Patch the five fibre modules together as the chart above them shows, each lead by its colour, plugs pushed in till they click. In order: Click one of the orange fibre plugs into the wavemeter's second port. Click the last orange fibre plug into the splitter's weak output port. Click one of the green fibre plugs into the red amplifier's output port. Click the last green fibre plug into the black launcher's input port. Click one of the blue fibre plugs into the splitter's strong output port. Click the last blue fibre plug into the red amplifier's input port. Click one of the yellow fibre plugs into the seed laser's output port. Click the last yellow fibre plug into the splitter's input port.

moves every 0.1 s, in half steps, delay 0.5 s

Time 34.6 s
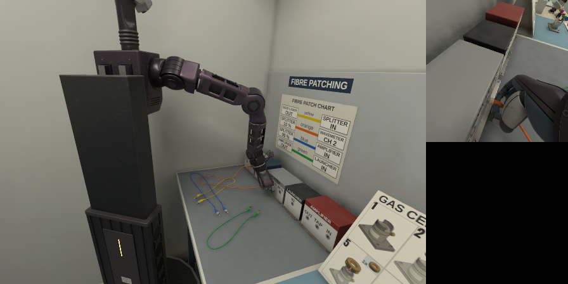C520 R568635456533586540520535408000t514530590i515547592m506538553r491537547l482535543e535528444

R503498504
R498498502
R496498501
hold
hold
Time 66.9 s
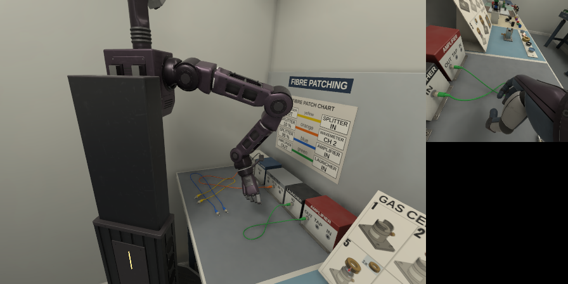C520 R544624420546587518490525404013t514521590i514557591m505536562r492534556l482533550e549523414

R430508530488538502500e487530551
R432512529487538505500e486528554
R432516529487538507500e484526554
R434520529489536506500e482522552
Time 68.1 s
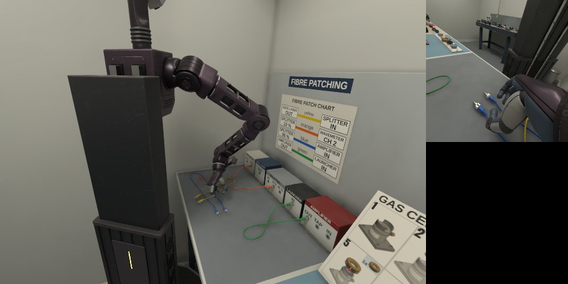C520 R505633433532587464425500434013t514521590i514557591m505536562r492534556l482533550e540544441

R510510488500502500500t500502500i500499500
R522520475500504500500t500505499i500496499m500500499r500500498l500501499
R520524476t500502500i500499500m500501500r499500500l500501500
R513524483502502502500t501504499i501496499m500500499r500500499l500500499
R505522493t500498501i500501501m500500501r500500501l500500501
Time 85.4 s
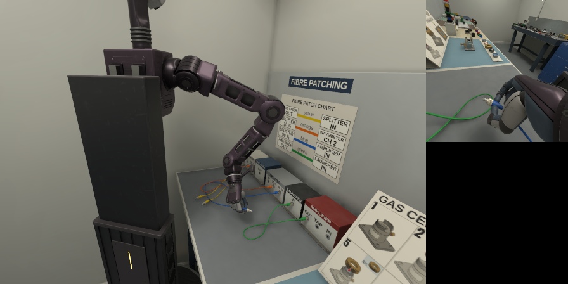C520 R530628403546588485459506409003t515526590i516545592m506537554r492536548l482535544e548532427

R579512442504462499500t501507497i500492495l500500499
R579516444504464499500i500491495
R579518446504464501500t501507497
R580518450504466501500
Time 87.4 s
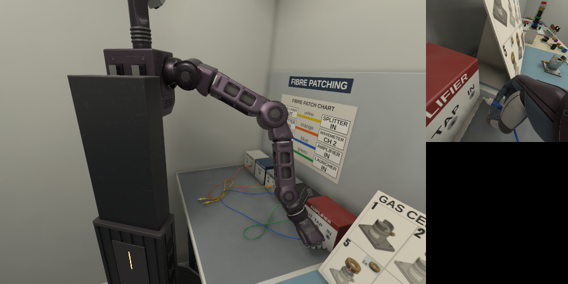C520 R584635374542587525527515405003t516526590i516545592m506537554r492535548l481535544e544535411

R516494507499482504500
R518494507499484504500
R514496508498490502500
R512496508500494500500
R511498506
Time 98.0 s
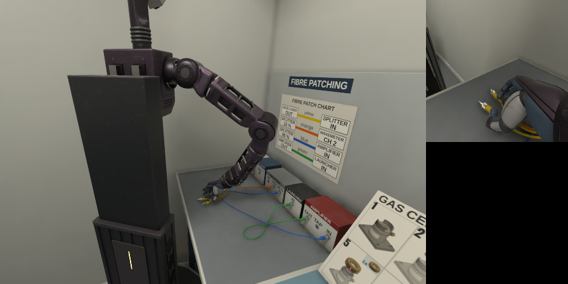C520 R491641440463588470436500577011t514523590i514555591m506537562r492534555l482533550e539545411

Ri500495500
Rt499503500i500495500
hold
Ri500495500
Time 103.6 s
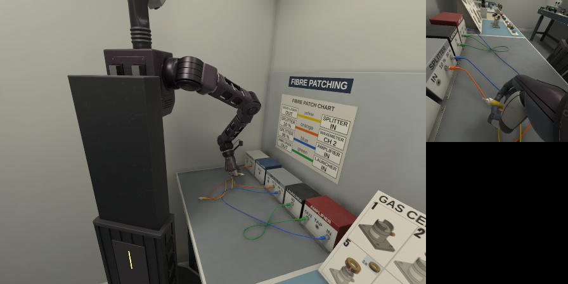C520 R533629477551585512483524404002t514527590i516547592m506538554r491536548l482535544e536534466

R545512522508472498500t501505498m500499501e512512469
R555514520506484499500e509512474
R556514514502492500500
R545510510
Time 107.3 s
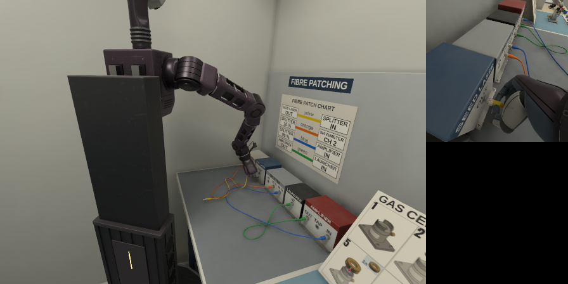C520 R557635489537583541524535409000t513529590i516546591m505537554r492536548l482535544e539535459

R505498507498512502500
R506498511497522505500
R510496512499522504500
R514498510499514504500
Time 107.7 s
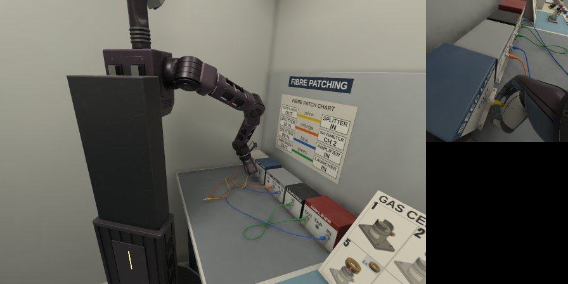C520 R558635489537583542524535409000t512530590i516547591m506538553r492536547l481535543e539535459

R518498509500508502500
R522498508
hold
hold
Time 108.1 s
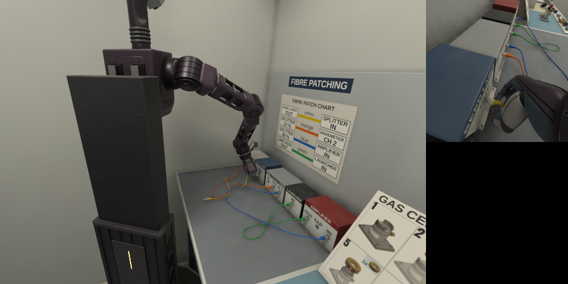C520 R558635490539584537514534407000t512531589i515547591m506538553r492536547l481535543e538536460

hold
hold
R509498504
R505498503
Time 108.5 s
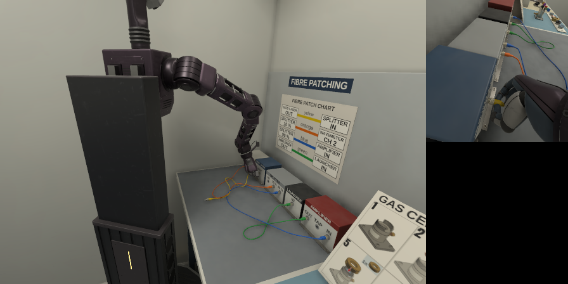C520 R559635490539585535509534406000t512532589i515548591m506538553r492536547l481535543e537536461

R500498502
R496498501
hold
hold
R498498500t505520486i505478484
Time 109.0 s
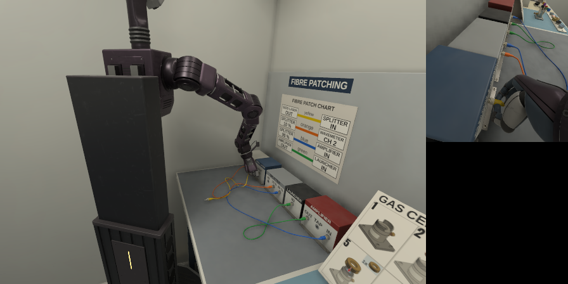C520 R559635490540585535509534407000t512532589i515548591m506538553r492536547l481535543e537536461

Rt502507496i502491496
Rt500499500i500501500
Rt500497500i499503500
Rt500495500i499504499
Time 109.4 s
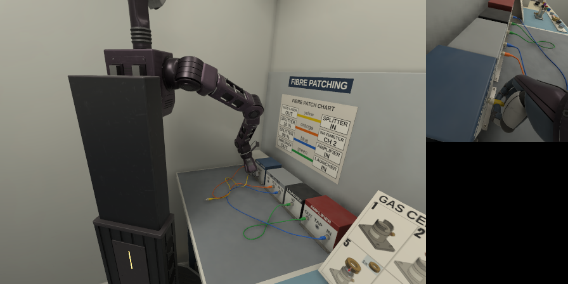C520 R559635490540585535509534407000t512532589i515548591m506538553r492536547l481535543e538536461

Rt501491500i498508499m500499504r500500501l500500502
Rt502493501i499508500m500499506r500498505l500499503
Ri499504500m500499506r500499504l501498505
Rm500500505l501499503
R491492494r500498503l500500502
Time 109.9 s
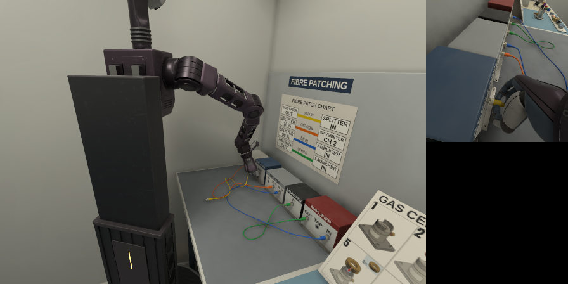C520 R559635490540585535509534407002t512530590i515550592m506538553r492536547l481535543e538536461

R477478488m500500502r500498503l500500501
R466470482l500500501
R459468477m500500501r500500501l500500501
R446472476500502500500r500501501l500500501
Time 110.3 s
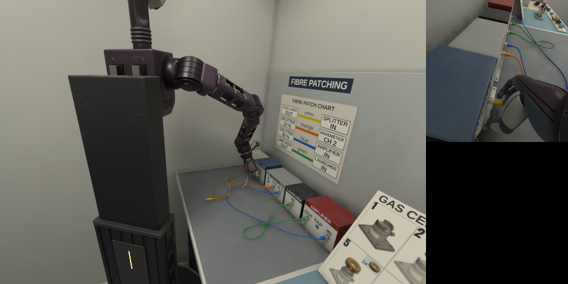C520 R559635491540585535509534407013t514522590i514558591m506536559r492535551l482533547e537536461

R425476472500504500500
R423480470496514501500r500501501l501500501
R438488475492526500500
R460496481490534500500
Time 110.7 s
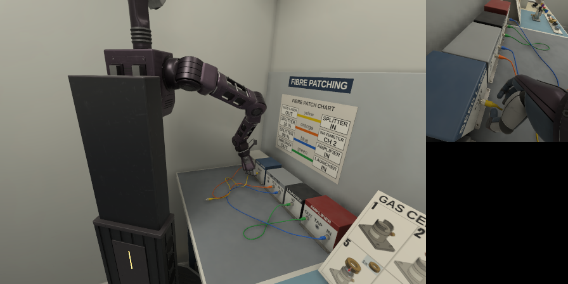C520 R554631488540585535509534407013t514521590i514558591m505536562r492533554l482533548e540533459

R473498485490536500500
R477498486492538502500e491500518
R479498486490538502500e490494524
R481496487490538502500e491498518
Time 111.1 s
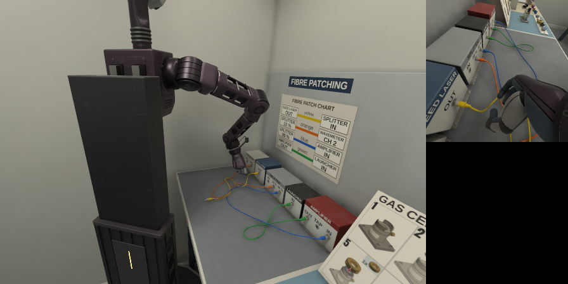C520 R540626482542585531502533406013t514521590i514558591m505536562r492534555l482533549e542531457

R479496488490538502500
R479496486491540504500e496502503
R481496483491538504500e499496504
R481494487493538505500e501496504
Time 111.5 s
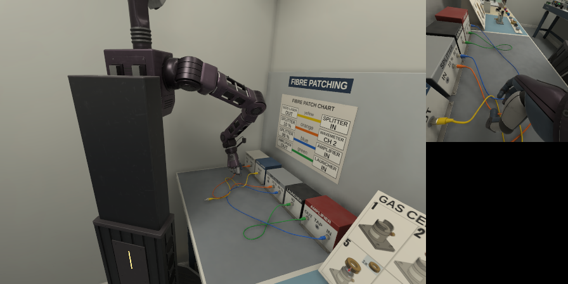C520 R535626478548587514478527406013t514521590i514558591m505536562r492534555l482533550e540532460

R479494486493538505500
R481494487493538505500
R481494485491538506500
R481496485493538505500
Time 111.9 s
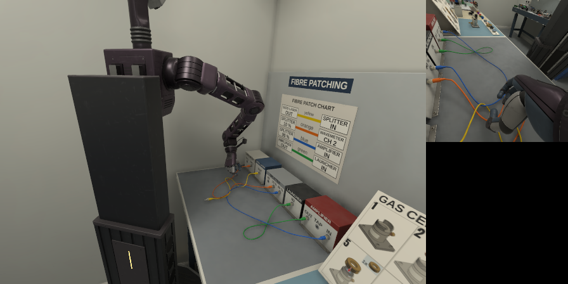C520 R532625475547588496455521413013t514521590i514558591m505536562r492534555l482533550e538532462

R481498483493538507500
R481498483493538507500
R481496485495538507500
R481498485495538507500
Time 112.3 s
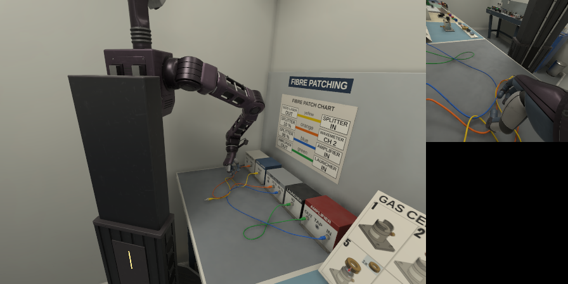C520 R528624472541589480433514427013t514521590i514558591m505536562r492534555l482533550e539532462

R481498485497538507500
R481500483497538505500
R481500483498538502500e511496473
R479502484498538502500e511498471
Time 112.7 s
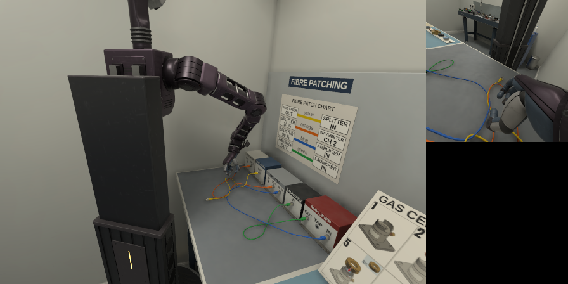C520 R523623468527589464413506451013t514521590i514558591m505536562r492534555l482533550e540533458

R481502485500540502500e513500463
R481502483500540502500
R481502483498540502500
R479502484498538502500
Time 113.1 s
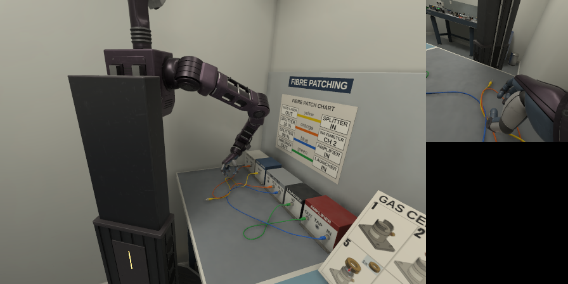C520 R519623465512589456403502476013t514521590i514558591m505536562r492534555l482533550e542534453

R481504483500538500500
R481504483500538500500
R481504483500540500500
R479504486500540500500
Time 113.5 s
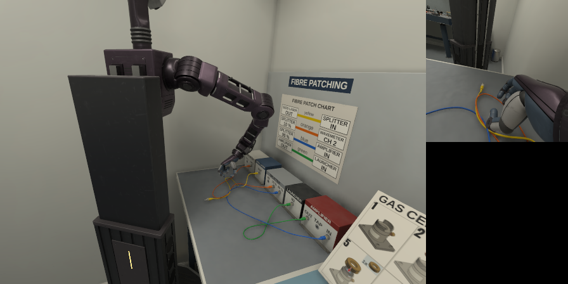C520 R515624462498589454400501505013t514521590i514558591m505536562r492534555l482533550e545533446

R479506484500540500500
R481506483500540500500
R481506483498540502500
R479506484500538502500
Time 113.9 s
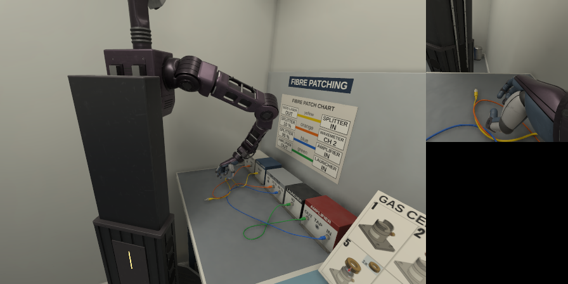C520 R511625459487588455404500529013t514521590i514558591m505536562r492534555l482533550e547533438

R481508483500538500500
R479516484500536500500
R474530483500532500500e487526462
R474542483500522500500e477542466
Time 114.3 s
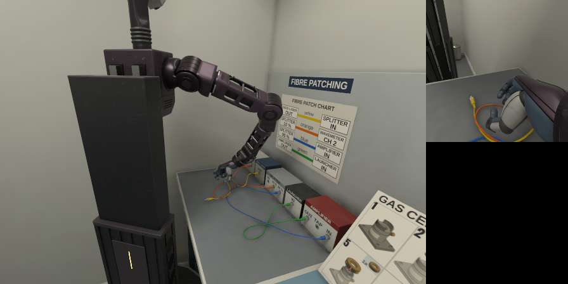C520 R506626455473588461418500558013t514521590i514558591m505536562r492534555l482533550e548532430

R477550484e473548477
R482542489
R491522496500500500500
hold
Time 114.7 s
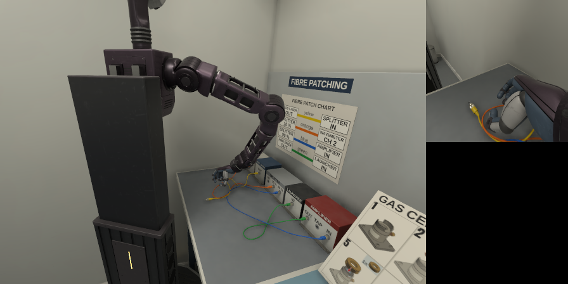C520 R503628452464588469434500575013t514521590i514558591m505536562r492534555l482533550e548532423

hold
hold
hold
hold
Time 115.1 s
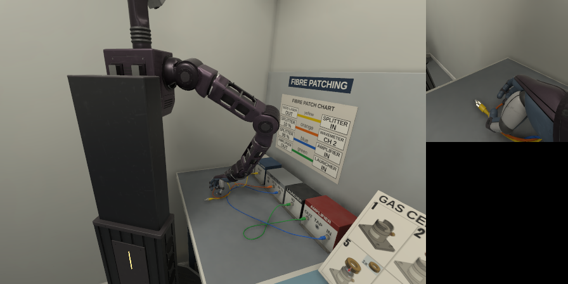C520 R498637449461588472442500581013t514521590i514558591m505536562r492534555l482533550e543541418

R499500504
hold
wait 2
R486510489500506500500
R475520476500510500500e484520470
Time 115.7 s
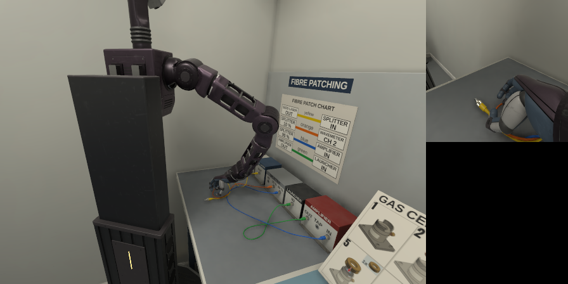C520 R498638449461588472442500581013t514521590i514558591m505536562r492534555l482533550e543541418

R475526476500508500500e478526468
R483526485500506500500e479526476
R489526494e479524486
R493522497e482522491
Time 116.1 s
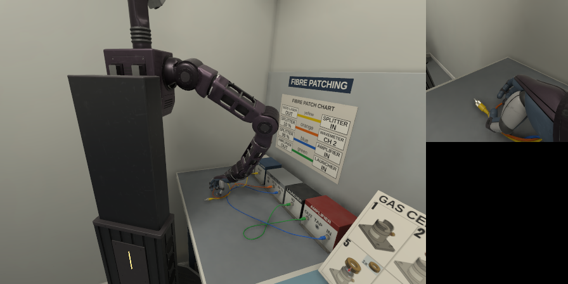C520 R498638449461588472442500581013t514521590i514558591m505536562r492534555l482533550e543541418

R496514501
hold
hold
Rt500504501i501496501
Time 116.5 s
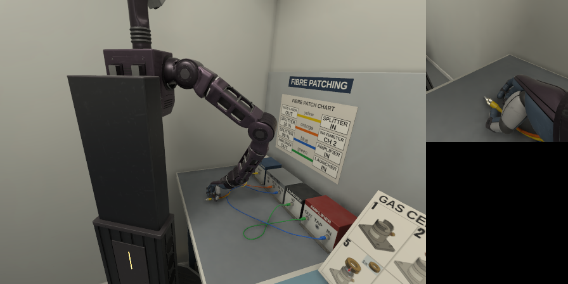C520 R494643445459588474446500584013t514521590i514558591m505536562r492534555l482533550e539546413

hold
Ri500496501
Rt499503500i500495500
Ri500495500
Rt499498500i501495500
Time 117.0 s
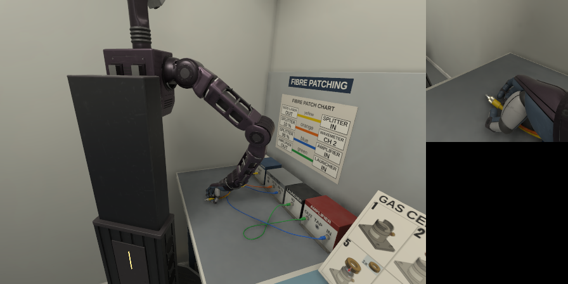C520 R493646445459588475447500585013t515522590i514557591m505536562r492534555l482533550e537549412

Ri501496500
Ri501496501
Ri500496501
R500502498t499501500i500499499
